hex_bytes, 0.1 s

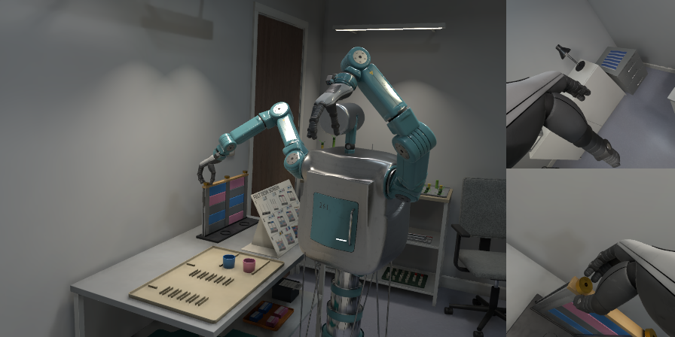R -204 466 2097, 0 100 0, -85 0 53, 36, tips 15 22 124, 21 73 125, 4 72 125. L 202 125 1238, 0 100 0, 70 0 71, 96, tips 15 12 123, 21 -106 124, 4 -106 125. Base. Camera 750, 1 18 98, 100 -4 0

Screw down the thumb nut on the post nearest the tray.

80080080080180664BA0C800800800800800800800800800800800800800800800000800800800800800800800800800800800800
